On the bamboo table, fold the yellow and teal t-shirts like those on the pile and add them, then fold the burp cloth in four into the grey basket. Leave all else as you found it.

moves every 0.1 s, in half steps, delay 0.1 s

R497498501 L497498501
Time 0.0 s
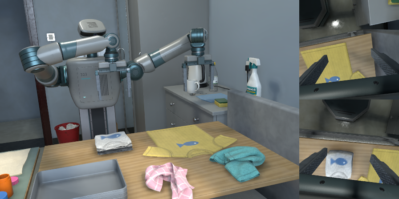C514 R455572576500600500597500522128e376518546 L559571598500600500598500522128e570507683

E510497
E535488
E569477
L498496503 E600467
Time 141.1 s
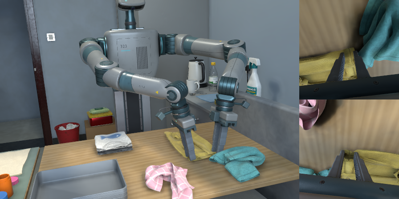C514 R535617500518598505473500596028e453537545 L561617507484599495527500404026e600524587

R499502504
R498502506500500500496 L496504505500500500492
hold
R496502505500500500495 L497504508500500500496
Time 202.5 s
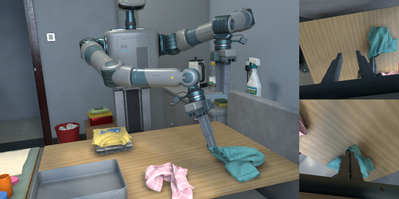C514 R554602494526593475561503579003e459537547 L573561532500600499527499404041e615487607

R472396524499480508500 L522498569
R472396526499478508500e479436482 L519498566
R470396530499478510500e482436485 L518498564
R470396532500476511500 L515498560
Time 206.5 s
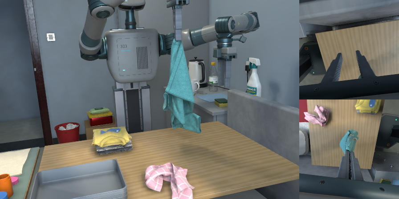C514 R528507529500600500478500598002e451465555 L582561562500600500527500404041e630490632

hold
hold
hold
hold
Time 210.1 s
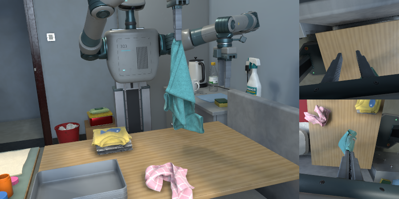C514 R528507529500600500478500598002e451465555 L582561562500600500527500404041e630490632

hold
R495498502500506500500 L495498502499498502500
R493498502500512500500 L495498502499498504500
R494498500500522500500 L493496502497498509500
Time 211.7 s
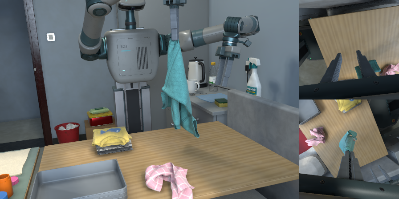C514 R525506527500600500537500593002e448463555 L577560560476597491529498404044e633495640

R490498499501538498500 L485492495494498517500
R490498499500538500500 L484490497494500517500
R492498499500538500500 L484490497493500519500
R492496499500538500500e502494505 L482490496493500519500
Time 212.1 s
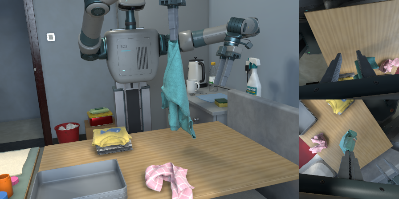C514 R524506527500600500556500583002e447462555 L575559559468594488529498404044e635497643

R490496499500538500500 L481490493493500519500
R490496499500538500500 L479488493493500519500
R490496499500538500500 L479488493493498519500
R490498499500538500500 L479488493493498519500
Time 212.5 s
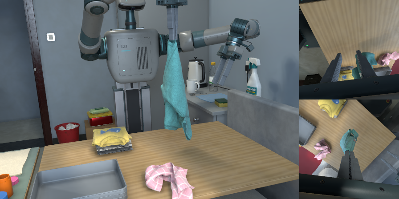C514 R524506526500600500572500570002e446461555 L573557558458590485530498404044e636499645

R491498497500538500500 L480486491493498521500
R491498497498538499500 L480484491493500521500
R491496497498538499500 L480484491493500521500
R490496499500538500500 L478484490493500519500
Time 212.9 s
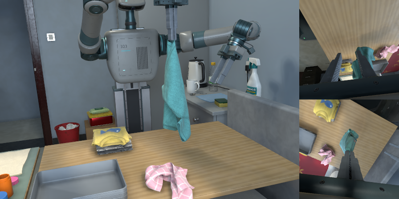C514 R523506525500600500585500553002e446460555 L570556556449584482531498405044e636502647

R490496499501538498500e501494504 L476484489493500519500
R490498499501538498500 L476482489493498519500
R490498499500538500500 L476484489493498519500
R490496499500538500500 L476482489493498521500
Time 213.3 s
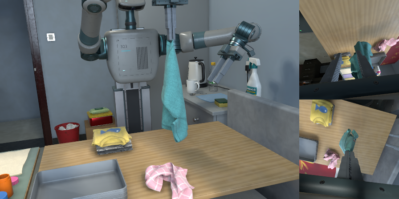C514 R521506525500600500594500534002e444459556 L566554554440577479531498405044e637504648

R492496499500538500500 L476482489493500519500
R492498499500538500500 L476482489493500519500e499506496
R490498499500538500500 L476482489494500517500
R490498499500538500500 L474482489494498517500
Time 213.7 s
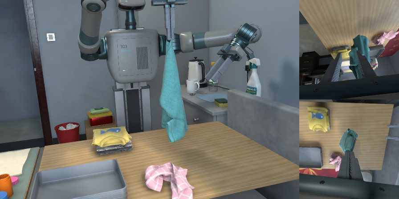C514 R521506524500600500599500513002e444458556 L563551552433570476532498405044e637506649

R490496499500538500500 L474482489497498516500
R490498499498538499500 L474480491497498516500
R491498497498538499500e501494504 L472480488497498516500
R491498497500538500500e504494506 L472480488494498517500
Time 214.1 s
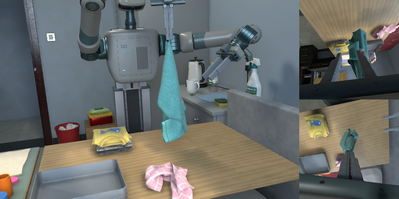C514 R520505523500600500600500495002e443457557 L560549550428564474532498405044e637506648

R490496499500538500500 L470480487494500517500
R490496499500540500500 L472480490495500515500
R492496499500540500500 L470480489497500516500
R490496499501538498500 L470478487497498516500
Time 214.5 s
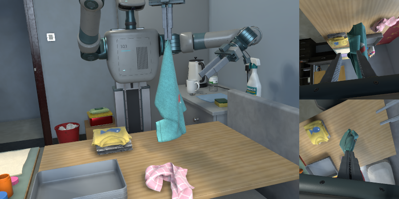C514 R518505523499600500596500471002e442456557 L555546548422556472533499406044e637508647

R490496499501538498500 L469480487497498516500
R490498499500538500500 L469478487494498517500
R491498497500538500500 L468478489495500515500
R492498497498532499500 L472480490495500513500
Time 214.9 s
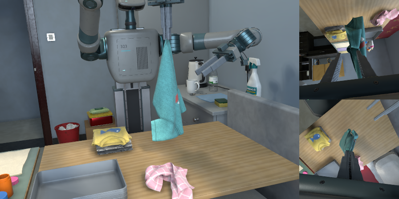C514 R517505522500600500588500452002e441455558 L551543546418548470534500406044e637510646

R494498500498526499500 L477482492496500511500
hold
R495498502500508500500
L496496501
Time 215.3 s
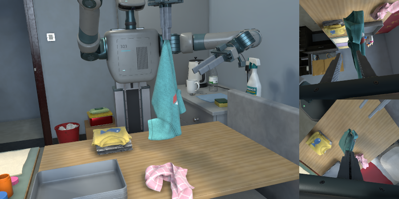C514 R517505522500600500580500441002e441454558 L548541544415543469534500406044e636511644

hold
hold
hold
hold
R495498502 L497500503
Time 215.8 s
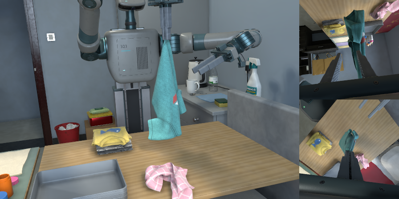C514 R517505522500600500580500440002e441454558 L548540544415542469534500406044e636511644

hold
hold
hold
hold
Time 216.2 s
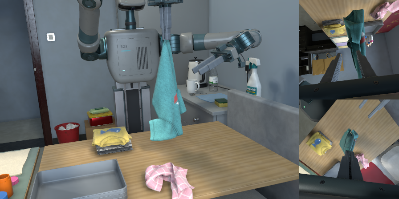C514 R517505522500600500580500440002e441454558 L548541544415542469534500406044e636511644

hold
hold
hold
hold
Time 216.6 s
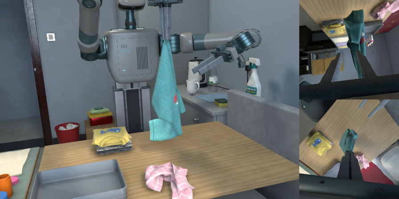C514 R517505522500600500580500440002e441454558 L548541544415542469534500406044e636511644

hold
hold
hold
hold
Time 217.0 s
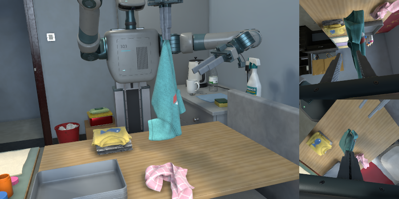C514 R517505522500600500580500440002e441454558 L548541544415542469534500406044e636511644

hold
hold
hold
hold
hold
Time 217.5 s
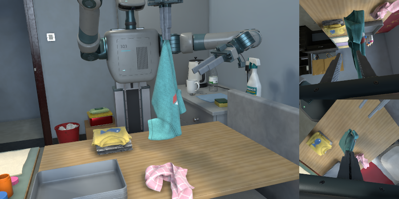C514 R517505522500600500580500440002e441454558 L548541544415542469534500406044e636511644

hold
hold
hold
hold
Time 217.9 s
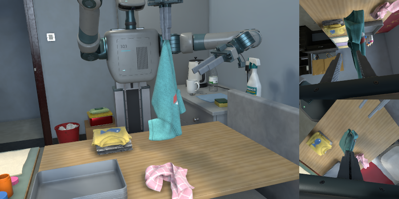C514 R517505522500600500580500440002e441454558 L548541544415542469534500406044e636511644

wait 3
L489500500
L482504498
L472508494e493496476
L465512490500500500496
L460514488
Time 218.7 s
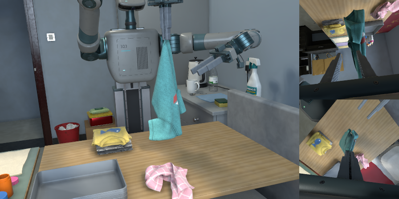C514 R517505522500600500580500440002e441454558 L546541544415542469534500406044e636512643

L458516487
L458514487
L458514487500500500496
L458514487
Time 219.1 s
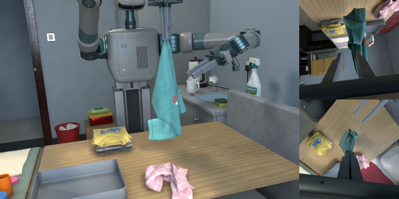C514 R517505521500600500580500440002e440454558 L540544541415542469534500406040e635512639

L458516487
L458516487e485500463
Re509502505 L457518489
L458516487
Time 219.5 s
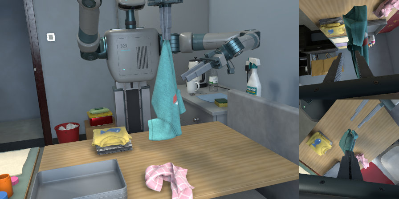C514 R517505522500600500580500440002e441454558 L534547539415542470534500406036e633512633

R497496503 L458516487
L458518487
L458518487
L458516487
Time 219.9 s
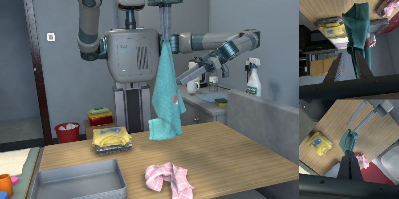C514 R517505522500600500580500440002e441454558 L527550537415542470534500406036e631512628

L459516490
L465514492
L472512494
hold
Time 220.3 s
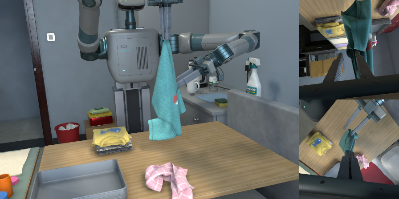C514 R517505522500600500580500440002e441453558 L521553535415542470534500406036e629513623

L490502499
L494500500
hold
hold
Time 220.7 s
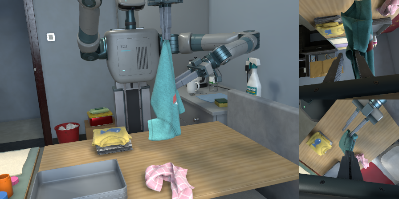C514 R517505522500600500580500440002e441453558 L519554534415542470534500406036e628513621

hold
hold
hold
hold
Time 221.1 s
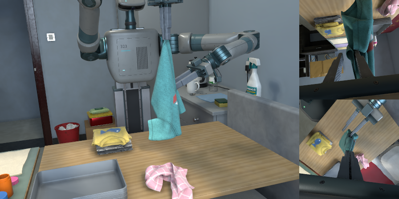C514 R517505522500600500580500440002e441453558 L519554534415542469534500406036e628514621

hold
hold
hold
hold
hold
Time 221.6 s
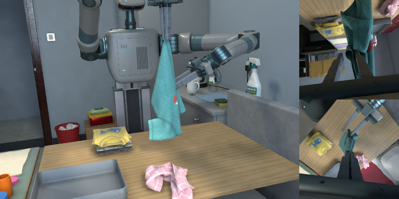C514 R517505522500600500580500440002e441453558 L519554534415542469534500406036e628514621

hold
L497498501500500500484
L496500501500500500473
L494500500
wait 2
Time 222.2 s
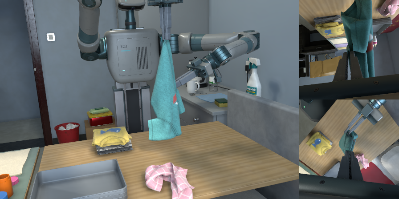C514 R517505522500600500580500440002e441453558 L519554534415542470534500406007e628514621

hold
L497498503500500500495
hold
hold
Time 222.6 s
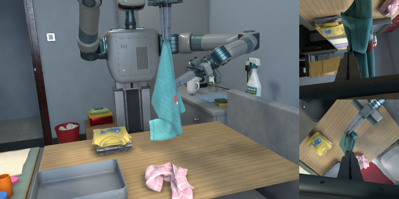C514 R517505522500600500580500440002e441453558 L519554534415542469534500406003e628514621

hold
hold
hold
hold
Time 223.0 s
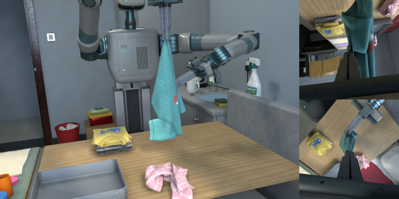C514 R517505522500600500580500440002e441453558 L519554534415542470534500406003e628514621

hold
hold
hold
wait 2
R495498502500494500500 L504496501501500498500
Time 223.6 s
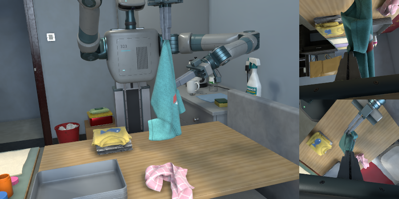C514 R517505522500600500580500440002e441453558 L519554534415542470534500406003e628514621

R493500502500486500500 L510496501502500494500
R491500501500476500500e505510493 L522494499503500492500e500478500
R489500500500466500500 L528492499504502489500e501474503
R489500500500460500500 L534490499505502487500e499470502
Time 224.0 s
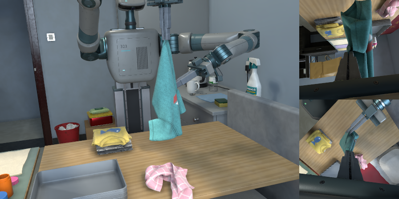C514 R516505521500600500584500446002e440454558 L521554534416544470534500406003e628512621

R489502500500458500500 L536488500505502487500
R489504500500458500500 L536488500505502487500
R489502500500458500500 L537484498505502487500
R489504500500458500500 L535484497505502487500
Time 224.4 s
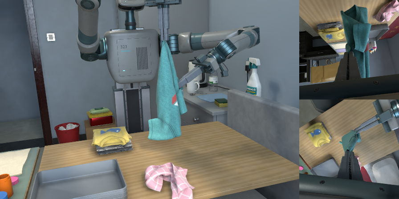C514 R515506521500600500594500467002e439455557 L527552533418551472533501405003e628508622

R489504500500458500500 L535484497505500487500
R489504500500458500500 L533484497505500487500
R491504501500458500500 L533484497505500485500
R492504504500456500500e497510490 L533484497505502485500
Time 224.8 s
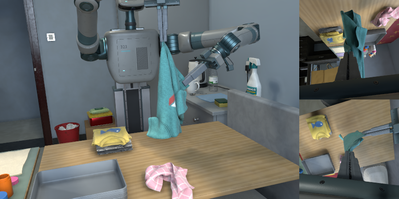C514 R514507521500600500599500490002e438457555 L533550533422557474532501405003e628504623

R493504502500456500500 L533482497505502485500
R493504502500456500500 L531482496505502485500
R494506500500458500500 L531482496504502482500
R496506501500458500500 L532480494505502480500e486462486
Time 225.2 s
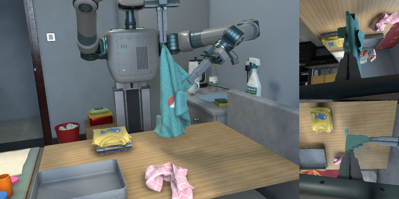C514 R513508521500600500599500514002e436458554 L538548532427564476531501405003e628500623

R496506499500458500500 L532478494505502479500
R497506497500458500500 L532476494505500479500
R496508492500458500500e509516493 L532474494506500477500
R497508490500458500500e511514493 L532474492506500477500
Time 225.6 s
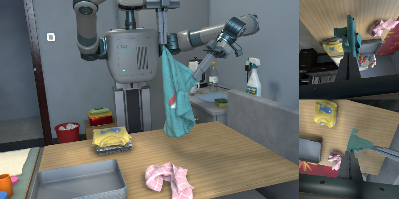C514 R513509520500600500593500537002e436461553 L544545531434572479531500405003e626494622

R498508489500456500500e511516493 L531474492506500477500
R498508489500456500500e511518493 L531472492506502477500
R500510489500458500500e511520493 L528472493506502477500
R500510489500458500500e511520493 L528470493506502477500
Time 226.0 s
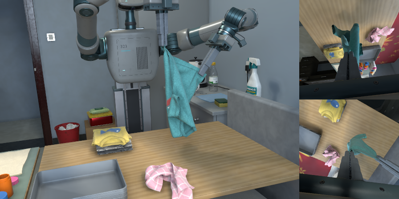C514 R513511518500600500583500555002e437463552 L549541529442579481530500405003e623487620

R500510487500458500500e513520494 L526470492505500479500
R498510487500458500500 L524472492505500479500
R500510489500458500500 L524472492506500477500
R500510489500456500500 L522474491506502477500
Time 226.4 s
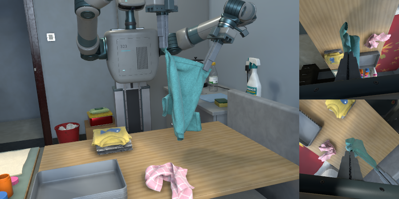C514 R514513516500600500566500575002e438465550 L554537527453587485530500405003e619481617

R499510491498456499500 L520472490506502477500
R501508492498456499500 L519472490506502477500
R501508492498458499500 L518472491505500479500
R503508492500458500500 L518472491505500479500
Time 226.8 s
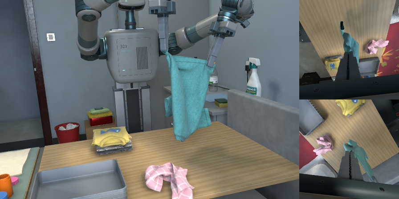C514 R514514514500600500546500589002e439468549 L557533526464593489529500404003e615475613

R503510492500458500500 L518474491505500479500
R505510493500458500500e518514498 L516474491508502477500e456466469
R503510491500458500500e517512500 L516474491508502477500e454466469
R503508492500458500500 L514472490506502477500
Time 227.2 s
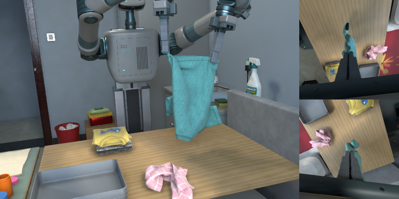C514 R515516512500600500524500597002e440470549 L561529524475596492528500404003e609470610

R505508493500456500500 L514472490506500477500
R506510494498456499500 L514472490506500477500
R508510494498456499500 L512472489505500479500
R506510494500458500500 L510474489505502479500
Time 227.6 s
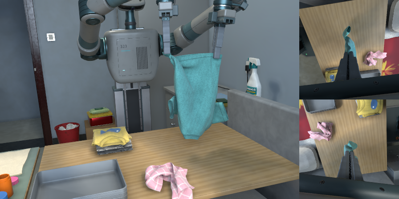C514 R517518511500600500501500600002e442471548 L563525522487599496528500404003e603465606

R506510494500460500500 L510474491505502479500
R504508495500464500500 L507476492505502480500
R503506497500472500500 L505480493503500484500
R501502498498482499500 L501486496
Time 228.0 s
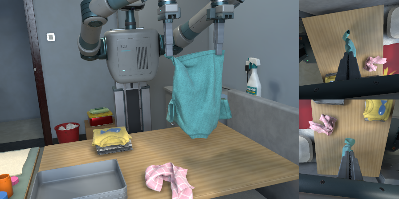C514 R518520510500600500481500598002e444474548 L565522520496600499527500404003e596461602

hold
L499494502501500498500
R497500503500498500500
hold
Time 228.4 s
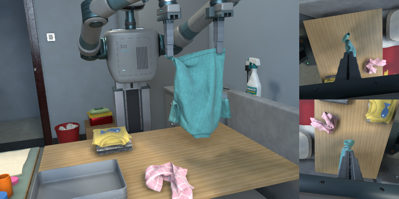C514 R518520509500600500474500596002e445474548 L566520520500600500527500404003e594460600

hold
R497498503
hold
L497498503
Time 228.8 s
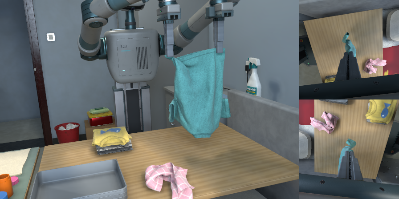C514 R518520509500600500473500596002e445474548 L566520520500600500527500404003e594460600

hold
hold
hold
hold
